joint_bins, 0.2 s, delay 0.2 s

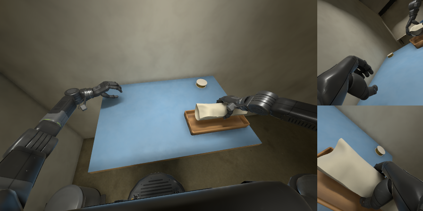R joints 58 87 -80 116 52 -39 44, 406 -401 95, 2 1 -100, 100 5 2, 62, tips 16 7 124, 21 85 125, 4 84 125, -12 85 122, -28 87 109. L joints 52 30 -46 41 139 -66 -98, 606 177 103, 24 -66 -71, -28 65 -71, 31, tips 15 -24 124, 21 -70 125, 4 -70 125, -13 -69 121, -27 -72 109. Torso joints 348. Base. Head -7 50. Camera 72 -11 614, 62 -7 -78, -12 -99 0

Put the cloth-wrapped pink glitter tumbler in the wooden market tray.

119 122 124 122 111 136 141 124 128 128 128 128 128 128 128 128 128 128 128 128 128 128 128 128 128 128 128 128 128 128 81 128 128 128 128 128 128 128 128 128 128 128 128 128 128 128 128 128 128 128 128 128
